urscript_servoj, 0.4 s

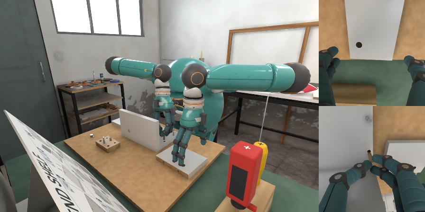R joints 129 22 -80 94 89 -78 8, 424 167 75, 21 16 -96, -6 99 15, 0, tips 0 -8 145, 12 8 147, -12 3 145. L joints 96 91 -60 112 -79 93 -137, 463 323 82, 0 0 -100, -100 5 0, 122, tips 0 70 145, 12 -69 147, -12 -69 147. Torso joints 393. Base. Camera 874 567 391, -69 -64 -32, -67 74 -3
servoj([2.2447, 0.3805, -1.3888, 1.6331, 1.5571, -1.3536, 0.1463]) # right
rq_move(255) # right
set_thumb([0.000, -0.008, 0.145]) # right
set_index([0.012, 0.008, 0.147]) # right
set_middle([-0.012, 0.003, 0.145]) # right
servoj([1.6800, 1.5818, -1.0400, 1.9560, -1.3786, 1.6195, -2.3880]) # left
rq_move(8) # left
set_thumb([0.000, 0.070, 0.145]) # left
set_index([0.012, -0.069, 0.147]) # left
set_middle([-0.012, -0.069, 0.147]) # left
set_torso([0.393])
set_base([0.000, 0.000, 0.0000])

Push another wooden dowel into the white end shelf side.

servoj([2.2233, 0.3895, -1.3877, 1.6413, 1.5498, -1.3340, 0.1456]) # right
rq_move(254) # right
set_thumb([0.000, -0.005, 0.143]) # right
set_index([0.012, 0.002, 0.144]) # right
set_thumb([0.000, 0.071, 0.146]) # left
set_index([0.012, -0.068, 0.147]) # left
